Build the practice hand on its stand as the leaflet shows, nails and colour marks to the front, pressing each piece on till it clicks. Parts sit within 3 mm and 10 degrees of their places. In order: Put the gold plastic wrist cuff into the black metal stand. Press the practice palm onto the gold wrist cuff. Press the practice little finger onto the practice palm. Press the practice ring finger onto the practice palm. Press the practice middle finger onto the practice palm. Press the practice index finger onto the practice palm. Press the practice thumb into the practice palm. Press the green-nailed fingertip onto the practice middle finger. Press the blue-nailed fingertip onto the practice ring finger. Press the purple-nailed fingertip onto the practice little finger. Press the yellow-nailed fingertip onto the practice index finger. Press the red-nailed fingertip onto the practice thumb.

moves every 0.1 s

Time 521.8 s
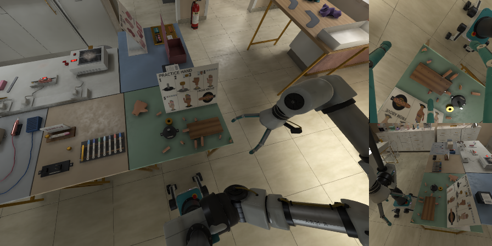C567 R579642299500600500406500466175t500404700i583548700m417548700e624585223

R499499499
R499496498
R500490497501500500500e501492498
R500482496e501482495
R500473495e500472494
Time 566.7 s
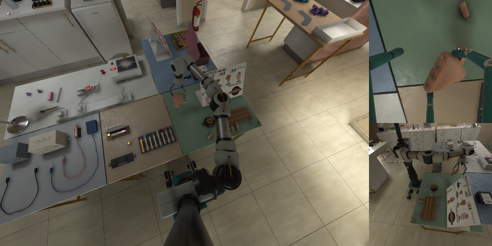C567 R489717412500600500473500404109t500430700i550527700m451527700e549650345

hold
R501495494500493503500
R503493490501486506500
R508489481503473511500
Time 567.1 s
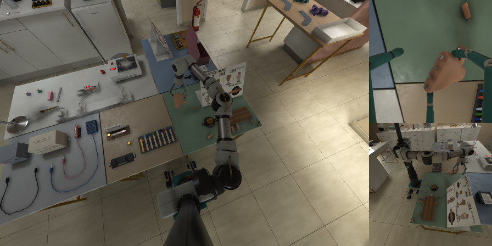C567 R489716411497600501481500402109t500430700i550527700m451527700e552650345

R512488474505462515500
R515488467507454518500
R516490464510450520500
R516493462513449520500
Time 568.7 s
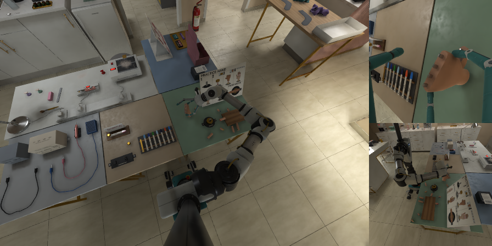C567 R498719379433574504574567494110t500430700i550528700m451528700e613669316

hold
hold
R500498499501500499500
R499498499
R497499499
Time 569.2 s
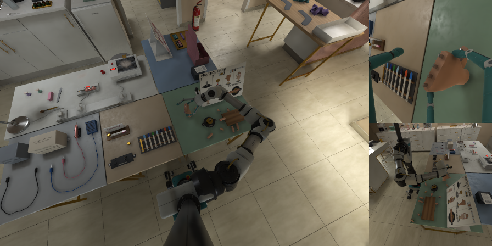C567 R498720379434575504574567495110t500430700i550528700m451528700e613669316

R494501499
R492503499
R491504499
R496504499
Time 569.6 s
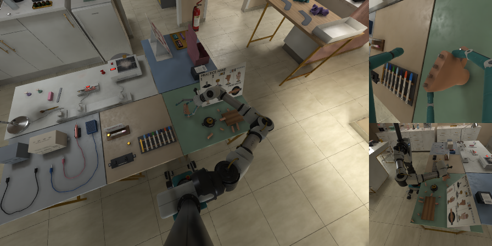C567 R496721379434575504575566495110t500430700i550528700m451528700e612670317

R501503498
R509501498
R514501497
R516502498
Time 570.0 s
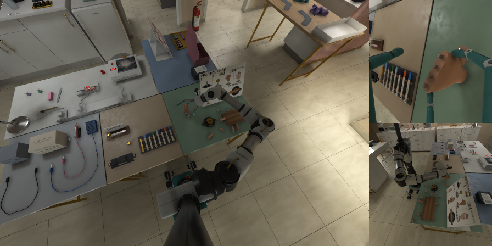C567 R499721379434575505575566495109t500430700i550527700m451527700e613670316

R515502498
R510501498
R505501498
hold
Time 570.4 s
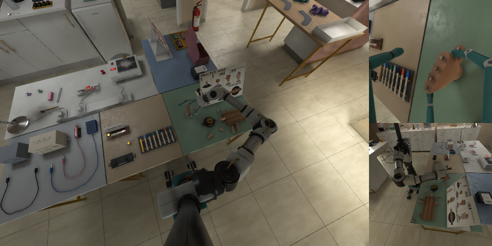C567 R502722379434575505575566495109t500430700i550526700m451527700e615669314

hold
hold
Ri510506500m490506500
Ri514508499m486508499
Ri517509498m483509498
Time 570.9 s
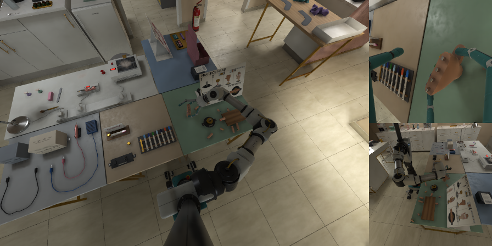C567 R502722379434575505575566495125t500430700i561533700m440534699e615670314

Ri505503499m495502499
Ri495499501m505498501
Ri492497501m508497501
Ri494498501
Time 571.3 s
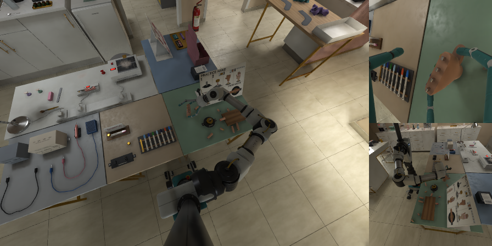C567 R502722378434575505575566495123t500430700i558533700m443533699e615670314

Ri497499500
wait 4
R499499499
hold
hold
R497499499500499495500
R495500499500499489500
R492502498500497479500
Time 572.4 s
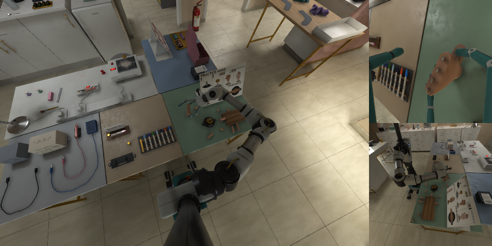C567 R502723378437577504577563496121t500430700i556532700m443533699e614669316

R492506498500496471500e463485536
R494508499501495466500e455483540
R499509500501495466500
R505507500500496469500
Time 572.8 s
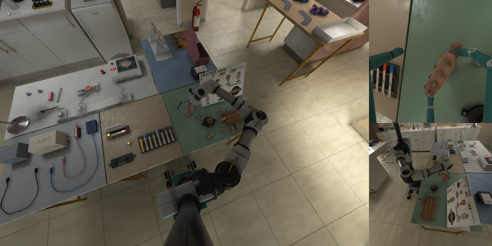C567 R502727378464593502593536500121t500430700i556532700m443533699e601665327

R510506500500497473500
R512504500500497477500
R513503500500497481500
R511502499500498486500
